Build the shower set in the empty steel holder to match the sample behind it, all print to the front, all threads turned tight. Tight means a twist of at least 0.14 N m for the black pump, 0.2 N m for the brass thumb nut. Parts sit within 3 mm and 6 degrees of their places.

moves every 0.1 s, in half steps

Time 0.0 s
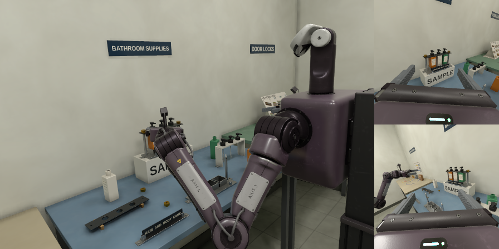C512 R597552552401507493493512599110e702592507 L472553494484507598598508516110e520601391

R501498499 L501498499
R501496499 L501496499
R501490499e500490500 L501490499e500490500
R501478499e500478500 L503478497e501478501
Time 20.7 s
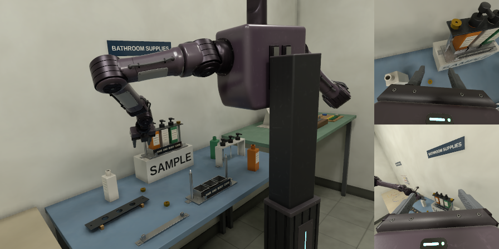C512 R570495585401507507508512599110e666535525 L438582541476576560593499538060e442494432

hold
hold
hold
hold
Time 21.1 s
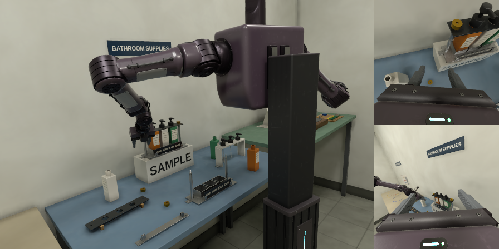C512 R569495586401507507508512599110e666535525 L437583541476576560593499538060e442494432

L528502506500506500518
L556506515500512500500
L580508521502516501500
L596508523502520501500
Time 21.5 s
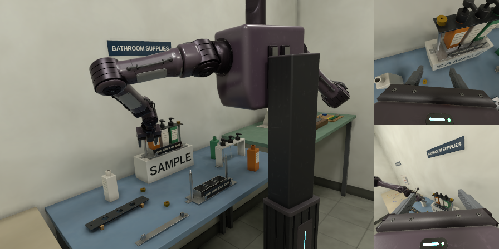C512 R569496586401507507508512599110e666535525 L448584544481576562595499530074e442497435

L604510521501522498500
L606510523501522498500
L604512521502522501500
L604510521502522501500
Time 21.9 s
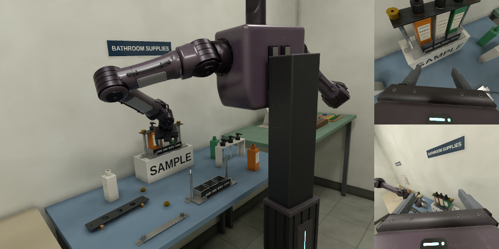C512 R569495586401507507508512599110e666535525 L471587550491575565599499514078e441503442

L603510523503522500500e500532553
L606510523501522498500e502532560
L604510521501522498500e507536560
L604510521503522500500e512540560
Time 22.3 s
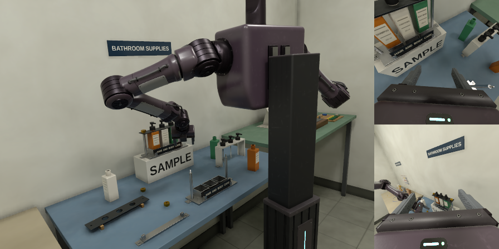C512 R569495586401507507508512599110e666535525 L491589554501575566600499499078e441510454

L604510521502522501500e516540565
L604512521500522500500e521538569
L603512520501522498500e526538568
L604510521503522500500
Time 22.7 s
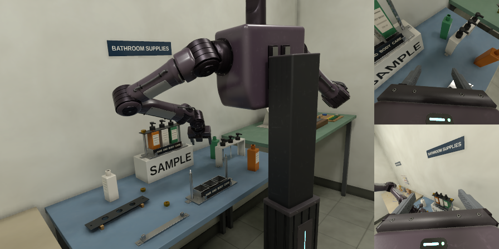C512 R569496586401507507508512599110e666535525 L517592560514574565598499481078e446519469

L603510520503520500500
L603510520501522498500
L603510520500522500500
L603510520502522501500
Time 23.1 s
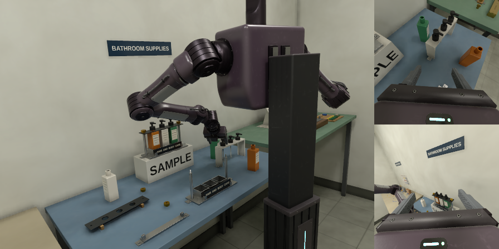C512 R569496586401507507508512599110e666535525 L540595566524574563594499465078e455527484

L604510519503522500500
L602510517501522498500
L601508519501522498500
L601508519501522498500
